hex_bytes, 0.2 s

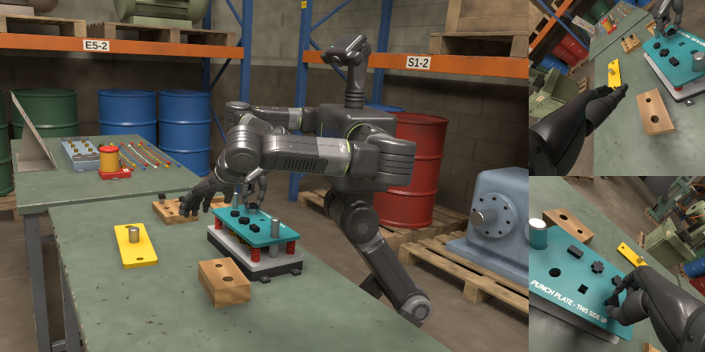R -16 454 1287, 0 100 0, -87 0 -49, 12, tips 17 27 125, 16 63 126, 7 45 62, -10 43 56, -22 42 51. L -87 372 913, 0 100 0, 64 0 -77, 23, tips 69 -88 86, 31 -122 114, 6 -130 121, -20 -123 115, -44 -104 100. Base. Camera 589, 1 27 96, 100 -5 0

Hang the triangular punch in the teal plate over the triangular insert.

80280483F800800800FFF800800800800800800800800800800800800800800800800800800800800800C29800800800800800800800800800800800800800800800800800800
